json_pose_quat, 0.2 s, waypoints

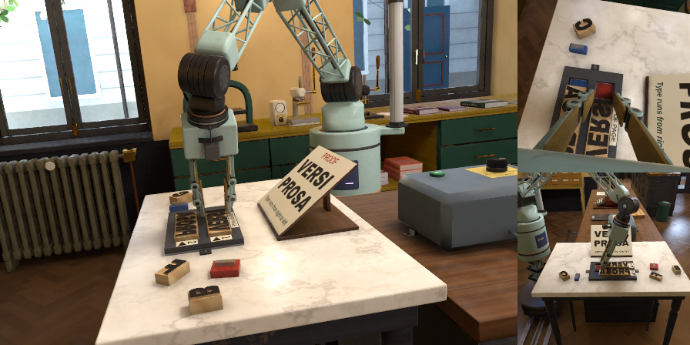R 857 -242 48, -33 -17 -93, -44 90 -1, 50. Base. Camera 1795 173 356, -93 -29 -23, -28 96 -8
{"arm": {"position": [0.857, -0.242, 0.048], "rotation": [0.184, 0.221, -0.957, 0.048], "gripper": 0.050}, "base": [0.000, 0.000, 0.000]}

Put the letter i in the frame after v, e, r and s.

{"arm": {"position": [0.856, -0.242, 0.047], "rotation": [0.186, 0.219, -0.957, 0.041], "gripper": 0.065}, "base": [0.000, 0.000, -0.001]}
